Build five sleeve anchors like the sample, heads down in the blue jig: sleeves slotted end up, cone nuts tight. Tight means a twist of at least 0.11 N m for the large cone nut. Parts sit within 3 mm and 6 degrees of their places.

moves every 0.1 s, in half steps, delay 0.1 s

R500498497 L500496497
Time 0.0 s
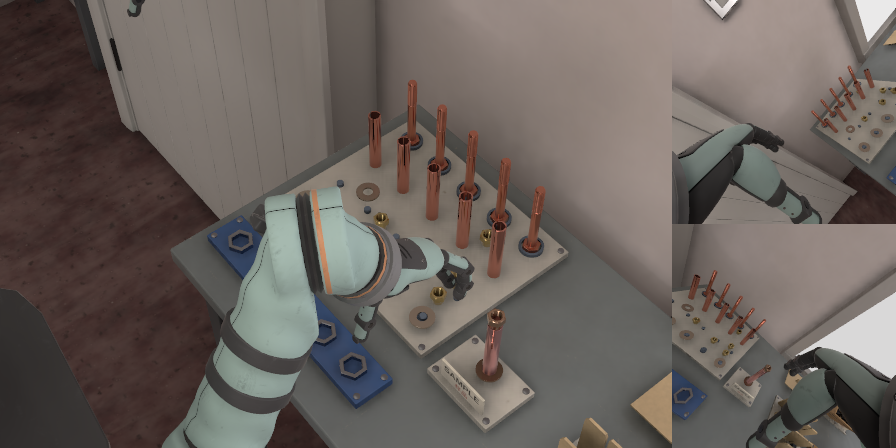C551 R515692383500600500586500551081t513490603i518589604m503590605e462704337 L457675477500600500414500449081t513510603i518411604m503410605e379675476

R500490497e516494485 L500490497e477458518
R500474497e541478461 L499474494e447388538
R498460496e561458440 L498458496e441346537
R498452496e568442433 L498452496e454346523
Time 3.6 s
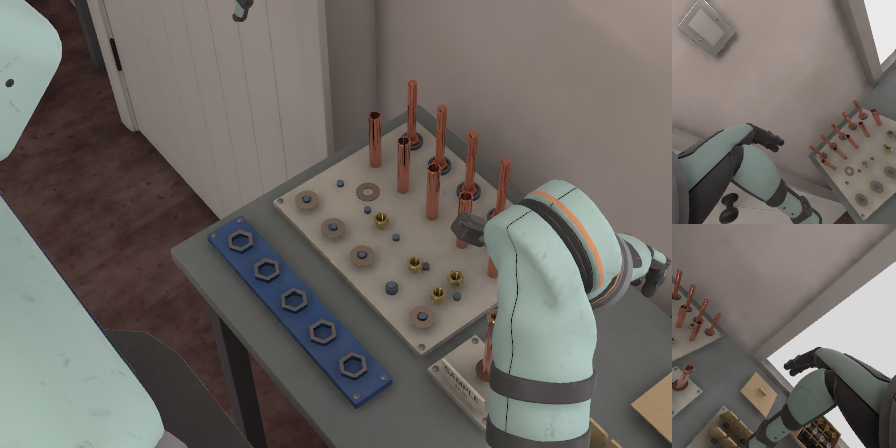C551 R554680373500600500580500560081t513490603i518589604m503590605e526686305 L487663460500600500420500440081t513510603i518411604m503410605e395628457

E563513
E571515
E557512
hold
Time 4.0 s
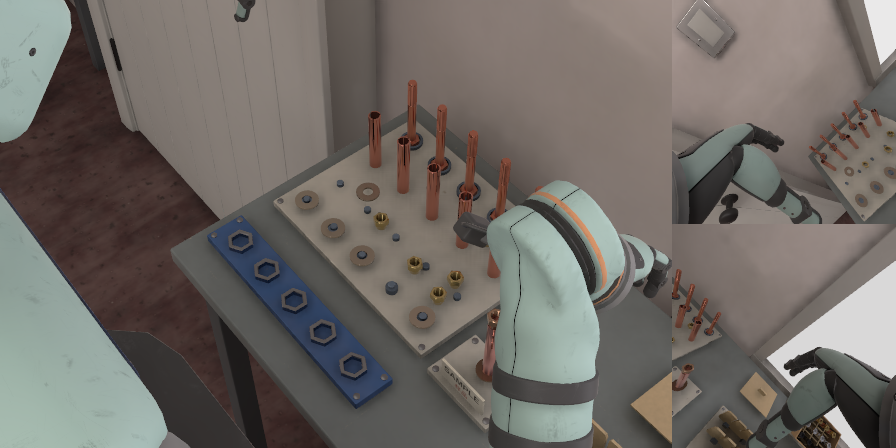C551 R554680373500600500580500560081t513490603i518589604m503590605e526686305 L487663460500600500420500440081t513510603i518411604m503410605e395628457

hold
hold
hold
hold
hold
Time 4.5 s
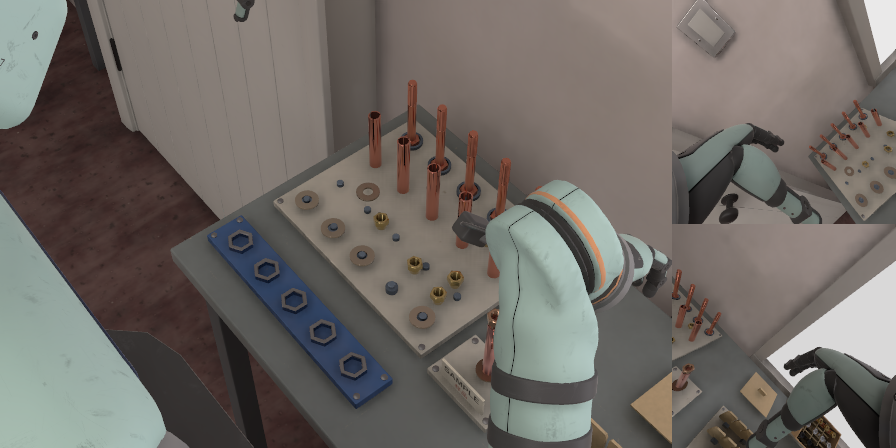C551 R554680373500600500580500560081t513490603i518589604m503590605e526686305 L487663460500600500420500440081t513510603i518411604m503410605e395628457

hold
Lm500501500
Li498500500m500516499
Li497500500m500537488
Li496500500m501548468
Li497500500m502538463
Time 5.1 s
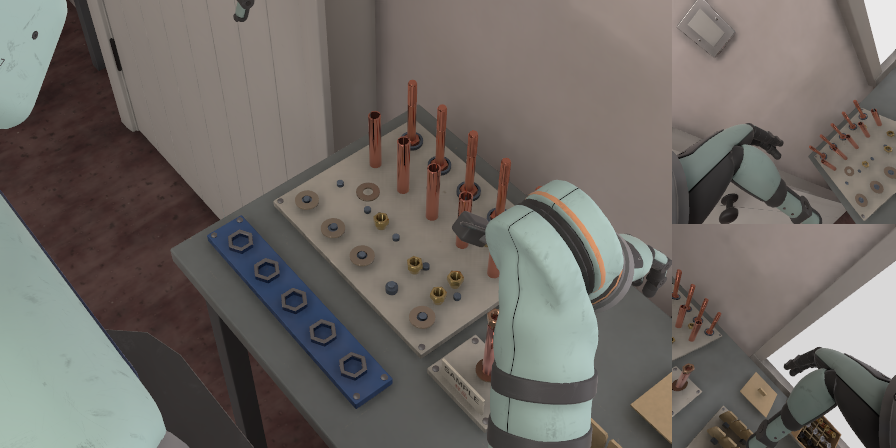C551 R554680373500600500580500560081t513490603i518589604m503590605e526686305 L487663460500600500420500440074t513510603i516411604m503436600e395628457

Li498500500m502518471
hold
Lm500502494
Lm500500496
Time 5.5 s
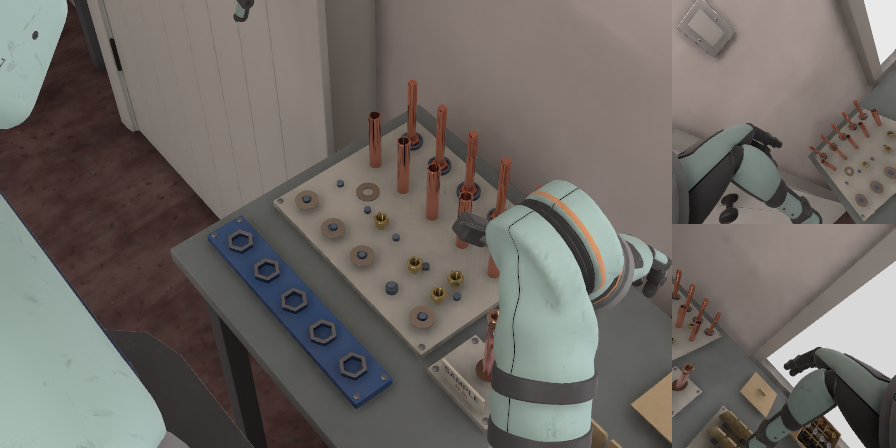C551 R554680373500600500580500560081t513490603i518589604m503590605e526686305 L487663460500600500420500440061t513511603i513411604m505463566e395628457

L503496496
L511496499503502498500
L526496501506506494500m500500499e524536502
L542496506510508490500e535562501
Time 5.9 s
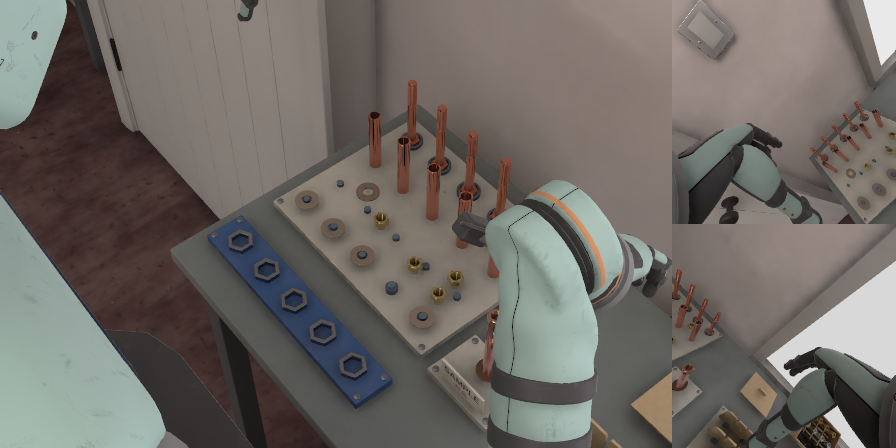C551 R554680373500600500580500560081t513490603i518589604m503590605e526686305 L489663460501600501419502441061t513511603i513411604m505463563e396629457

L553498509511508487500e546576497
L561500514512504484500e555594488
L558506518512500484500e563610474
L553516521510496485500e569616459
